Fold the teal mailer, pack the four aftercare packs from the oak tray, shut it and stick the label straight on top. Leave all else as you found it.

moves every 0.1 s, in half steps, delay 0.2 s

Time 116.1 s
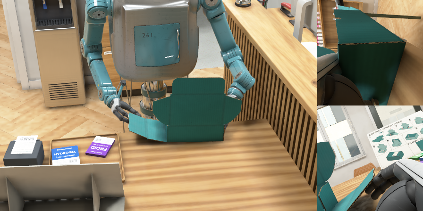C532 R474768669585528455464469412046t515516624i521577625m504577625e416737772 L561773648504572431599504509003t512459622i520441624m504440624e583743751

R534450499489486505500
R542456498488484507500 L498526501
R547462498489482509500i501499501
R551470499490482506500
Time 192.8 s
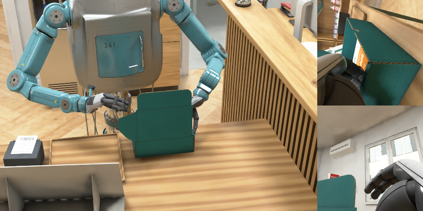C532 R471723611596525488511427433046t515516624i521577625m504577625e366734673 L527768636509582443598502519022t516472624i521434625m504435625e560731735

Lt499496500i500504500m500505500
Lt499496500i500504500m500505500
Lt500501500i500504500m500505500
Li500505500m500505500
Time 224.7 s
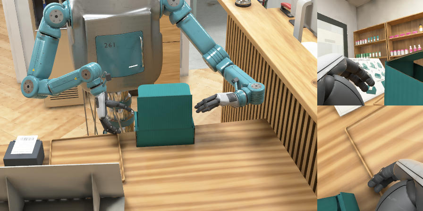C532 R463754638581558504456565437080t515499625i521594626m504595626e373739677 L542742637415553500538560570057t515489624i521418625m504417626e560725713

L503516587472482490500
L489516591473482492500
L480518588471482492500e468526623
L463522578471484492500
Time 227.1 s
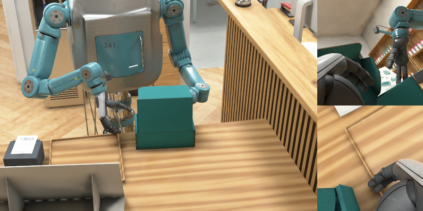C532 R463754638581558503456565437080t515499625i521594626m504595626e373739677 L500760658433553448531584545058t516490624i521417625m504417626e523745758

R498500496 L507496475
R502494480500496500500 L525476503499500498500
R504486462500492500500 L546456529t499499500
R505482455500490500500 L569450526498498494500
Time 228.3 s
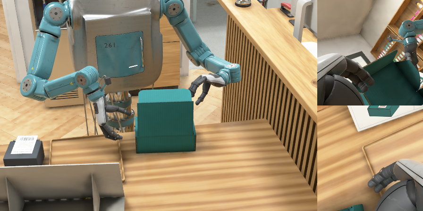C532 R465747618580559514465564432080t515499625i521594626m504595626e377731662 L537737654443560443541580543058t515489624i521417625m504417626e547739752

L535438432495496489500
L516448422497496493500
L495464418498496494500
L461486430498498496500e502494447
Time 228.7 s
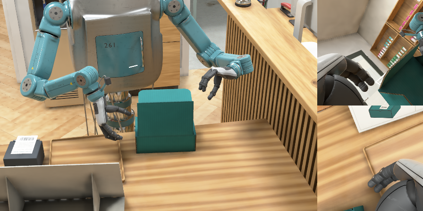C532 R465747618580559515465564432080t515499625i521594626m504595626e377731662 L544725639448562441546578542058t515489624i521417625m504417626e557734737

L437502450
L451504475
L479502491
hold
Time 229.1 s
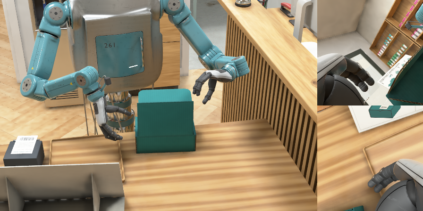C532 R465747618580559515465564432080t515499625i521594626m504595626e377731662 L535723627450563441547577542058t515489624i521417625m504417626e556734729

hold
R504502509500502500500 L492508516494502500500
R506504521500506500500 L483516528487504499500
R509506529500506500500 L475520529482506499500
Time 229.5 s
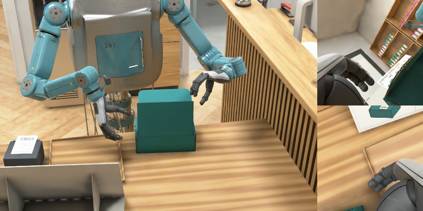C532 R465747618580559514465564432080t515499625i521594626m504595626e377731662 L533724628450562440547578541058t515489624i521417625m504417626e555735730

R509506527500506500500 L473520519484506498500
R513504516 L476518510491504499500
R518502508 L482514503
R520500502 L489514505498500501500
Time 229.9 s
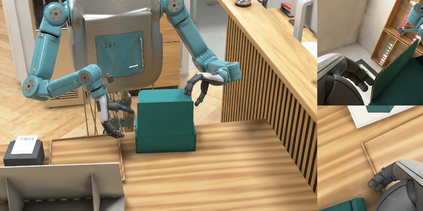C532 R468748623580559511462564433080t515499625i521594626m504595626e379734665 L528727633448556435549581531058t515489624i521417625m504417626e549739734

R519502503 L494516507496500500500
R509506507 L499516513489502500500t501501500
R502508510 L499516520485502500500
R500510511 L498518522480500499500i500501500
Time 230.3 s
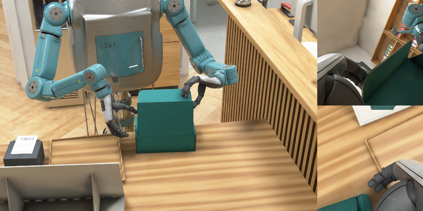C532 R471749624580559511462564433080t515499625i521594626m504595626e382734664 L527730634448553433549583527058t514489624i521416625m504417626e546741736

R499512513 L496518523478498498500
R499514513 L498518522478500498500i500502501
R499514513 L498518522478500498500i500503501
R501516513 L498522522476500499500
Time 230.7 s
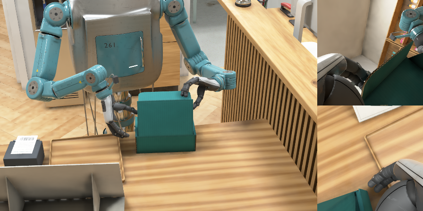C532 R471751627580559511462564433080t515499625i521594626m504595626e381736667 L527733639448542425550586514059t515490624i521415625m504417626e539744740

R499516513 L499522524475500497500
R498516512 L498524522475500497500t500497500i501500500m500501500
R500516511 L498524520478500498500t500493500i500503500m500503500
R500512506 L498514512487502499500m500503499
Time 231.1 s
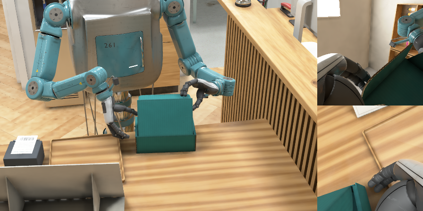C532 R471754630580559511462564433080t515499625i521594626m504595626e380737669 L526737644449528419551586498059t515490624i521415626m504417626e533746742

Lt501494499
Li500504499m500503499
L500502500500500500500t500499500m500502500
Lm500502500
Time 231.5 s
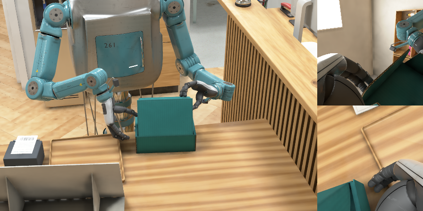C532 R471756630580558511462564433080t515499625i521594626m504595626e379737670 L526739645449523417551586492049t515483624i521416626m504420625e531746741

Lt500501500i501501500
L502498499t500501500m500501500
R494498500 L510482492t500503500i501500500m500499500
R485498500 L517464482t500506500i500499500m500496500
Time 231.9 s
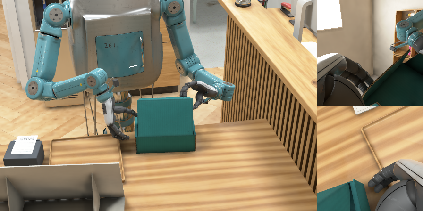C532 R471756630580559511462564433080t515499625i521594626m504595626e379737670 L526739645449523417551586492049t515483624i521417625m504420625e531746741

R480498499 L521454476t500508500i500498500m500494500
R482498499 L521452476502500499500
R490492496 L517462482512506502500
R496488491e495490487 L512472487521512504500
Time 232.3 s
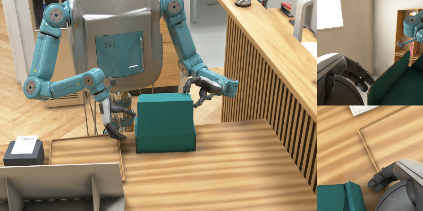C532 R467755630580559511462564433080t515499625i521594626m504595626e376737671 L530730641449524418551586493060t515490624i521415625m504415625e536745737

R497486488 L508480488528516506500
R498488490 L506486489533516506500
R498486490 L506488489533516506500e549474482
R500486489500502500500 L506488487530518505500
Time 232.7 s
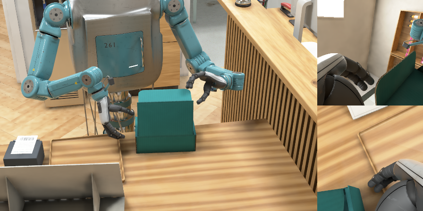C532 R466753628580559511462564433080t515499625i521594626m504595626e376735669 L532726639439537429548588504061t515491624i521415625m504415625e545741733

R500486489 L507490484530518505500
R498488490 L507492484533516506500
R498492494 L504494483533516506500
L502496484530518505500
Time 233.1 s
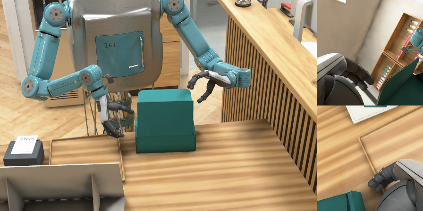C532 R466750626580559510462564434080t515499625i521594626m504595626e376734667 L533724636430548448546587519061t515491624i521415625m504415625e554735727

L503496481530518505500
L503498481533516506500
L503498481533516506500
L502500480532516504500
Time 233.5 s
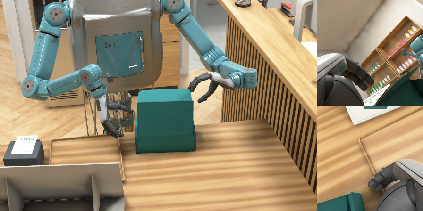C532 R466749626580559510462564434080t515499625i521594626m504595626e376734666 L533724633422555470545583533061t515491624i521415625m504415625e558728717

L501500480530518505500
L501502480530518505500
L499504481532516504500
L498508484532516504500
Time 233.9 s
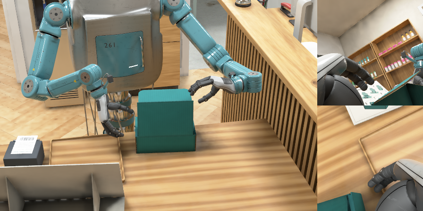C532 R466749626580559510462564434080t515499625i521594626m504595626e376734667 L533724630417556494547575546061t515491624i521415625m504415625e559721706

L492516490528514504500
L485522495521512504500
L478520509512506502500
R502500499 L474514521502502499500
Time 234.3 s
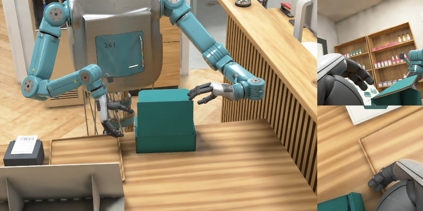C532 R466750626580559510462564434080t515499625i521594626m504595626e376734667 L531727629416552514550567555061t515491624i521415625m504415625e557716696

R513500501 L481512523495500498500
R524500501 L493512516489500500500
R529500501 L499512509489500500500
R527500502 L499512509491500499500
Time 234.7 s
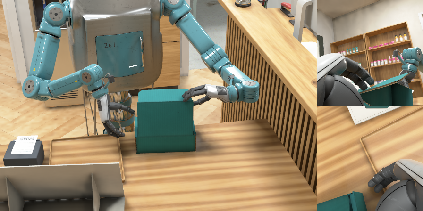C532 R469750626580559510462564434080t515499625i521594626m504595626e379735666 L528730633416553513551568553062t515491624i521415625m504414625e557721702

R515502505 L499512513489500500500
R504508509 L500512517485500500500
R500512511 L499514520482500499500m501502501
R500512511 L499514520480500498500e505512524
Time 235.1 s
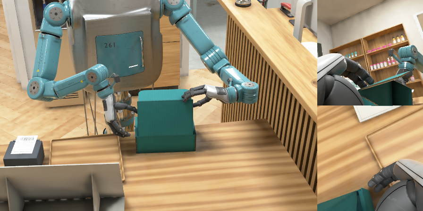C532 R472750627580559511462564434080t515499625i521594626m504595626e382735666 L528732635416554508551572547063t515491624i522414625m504413625e556723704

R500512511 L499514520478500498500i499501500
R500514511 L498516520480502499500m500503500
R500514511 L498516520480502499500m500504500
R499514509t501500499 L498516520480500499500
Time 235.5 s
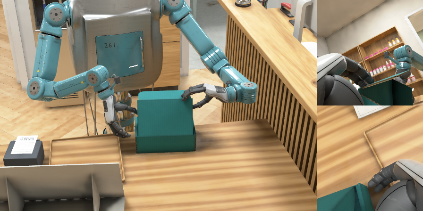C532 R472753629580558510462564434080t515499625i521594626m504595626e381737668 L528735639416555500552578535063t515492624i521414625m504413626e557726709

L499512513488500498500
L500506504i499502500m500504499
R500500500
hold
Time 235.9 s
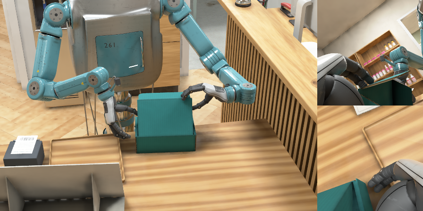C532 R472755631580559510462564434080t515500624i521594626m504595626e381737669 L527737641417555495552581527063t515492624i521414625m504414625e556728712

R500502500 L500504500498500501500i500502501m501504500
R500508500500498500500 L499510507491498499500
R503514501t500500501 L499516513482496499500
R502516504500498500500 L499518518480498498500i499503500
R497512503 L498520516480500498500m500504499
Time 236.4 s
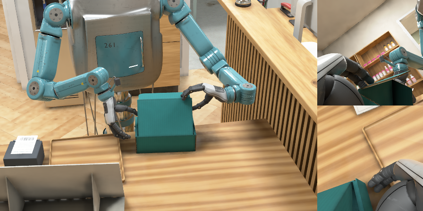C532 R472756631580559511462564433080t515500624i521594626m504595626e380737670 L527738642417555492552582524063t515492624i521414626m504414626e556729714

R478498487498498501500 L498520516480500499500
R461480468496498500500 L500520515482500499500
R473466449496498500500e479474470 L499522513481500497500
R498462442496496500500 L498522512480500498500i499502499
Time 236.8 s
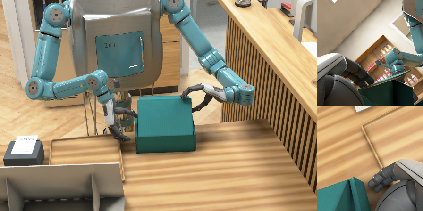C532 R469757629580559511463564432080t515500625i521594626m504595626e376736670 L527741646417553483552585511062t515492624i521415626m504415625e555732718

R534470456496496500500 L500522511480500499500
R563484479494498500500 L500522511482500499500
R576494495494498502500 L500516506m500502500
R580500504496498500500
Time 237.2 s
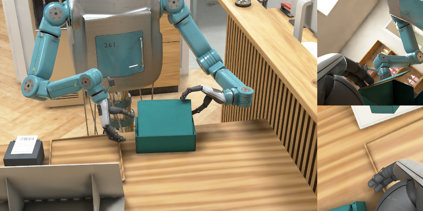C532 R471750620580559511465561429080t515500625i521594626m504595626e383733662 L527745648418551475553585498062t515492624i521415625m504415625e553733720

R581504508496498500500
R582506510494496500500e566496493
R578510516494496500500e559496497 L499502498500498500500
R569514522496498500500e554500504 L501500497i500502501
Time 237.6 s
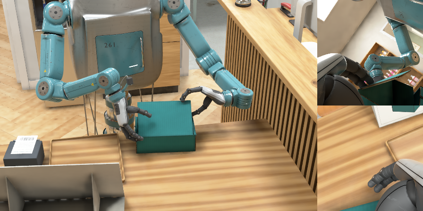C532 R488750621580560511466559426080t515500625i521594626m504595626e398733660 L527746649418550474553585496062t515492624i521415625m504415625e553733720

R544514519497500499500 L508494499
R515510511 L516484502t500496500m500501500
R500506504 L528476515503498501500t500494500i500500499
L535472529506494504500i500498499m500499500
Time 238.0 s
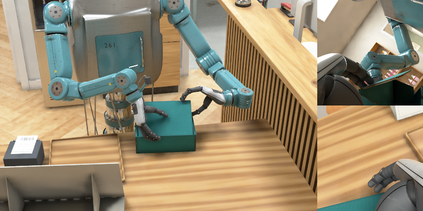C532 R500753624579560510467556424080t516500625i521594626m504595626e405733662 L528745649418550473553585496061t515492624i521415626m504416625e554733721

L531476544515488509500t500495500i500498500e519500562
Rt497500499 L519482553519482514500t500496500
Rt497502500m500499500 L497486555521478515500t500496500
Rt498507501i500497501m500497500 L477488550522478517500t500497500
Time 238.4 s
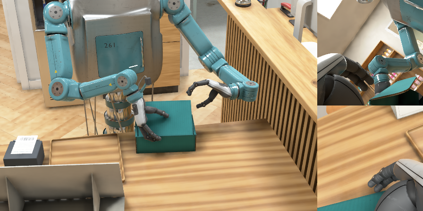C532 R500753624580560510467557424080t518499625i521594626m504595626e405733662 L534740656418549471550587506056t515485624i521414625m504416625e557733733

Rt498510501i500494501m500496500 L460490540522478517500t500497500
Rt498508501i500496500 L450494531522478517500t500497500
Rm500498500 L443496523522478517500
Rt497502500 L440498518522478517500t500498500
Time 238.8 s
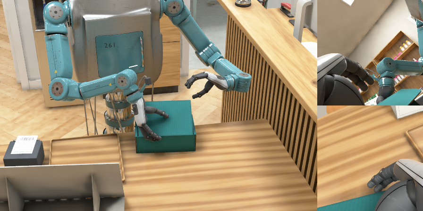C532 R500753624580560510467557424072t518504625i521590627m504593626e405733662 L529737665418545465537589528052t515482624i521414626m504416625e551736753

Rt497500500i500501500 L440502507521478515500t500498500
Rt497498499i500502499 L440504496521478515500t500498500e460502546
L440508490522478517500t500498500
Rt497497499i500502499 L442510485521480515500t500498500
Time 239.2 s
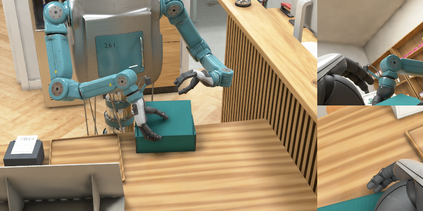C532 R500753624580560510467557424071t518505626i521590626m504593626e405733662 L516737668419542459521586547049t515479624i521414626m504416625e541738765

Rt497497500i500502500m500501500 L441514483515486511500
Rt497497500m500502500 L444516484509492505500t500498500
Rt497495499i500502500 L466510490
Rt497497499 L488504498500498500500t500498500
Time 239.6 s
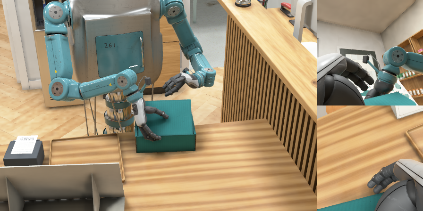C532 R500753624579560510467557424075t518502625i521592625m504592626e405733662 L503740665421540455506580560048t516477624i521414626m504416625e533739769

Rt496497499
Lt499498500
Rt495498500
Lt500498500
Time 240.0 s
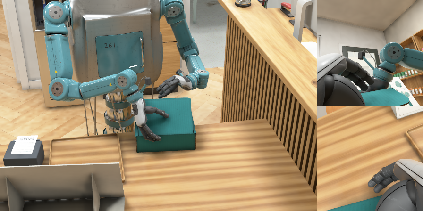C532 R500753624579560510467557424079t517499624i521594625m504594626e405733662 L500740664421540454505579561046t516476624i521414626m504416625e532740769

Lt500498500
hold
Lt500498500
Rt496501499
